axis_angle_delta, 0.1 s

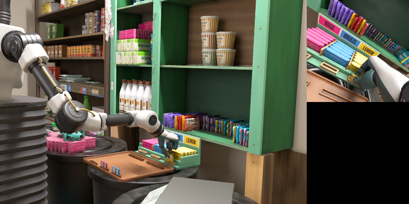R 531 -499 695, 20 6 -98, 95 -25 18, 0, tips 15 38 124, 16 54 125, 7 44 66, -10 41 58, -21 41 53. Base. Camera -635 -1417 1087, 75 65 -11, 66 -75 2

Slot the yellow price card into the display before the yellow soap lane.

position: -0.1 -0.2 -0.4; rotation: 0.93 -0.37 -0.01 3.9; thumb: 0.1 0.7 -0.2; index: 0.1 -0.6 -0.2; middle: 0.0 0.0 0.0; ring: 0.0 0.0 0.0; little: 0.1 -0.1 0.1
base: 0.0 0.0 0.0
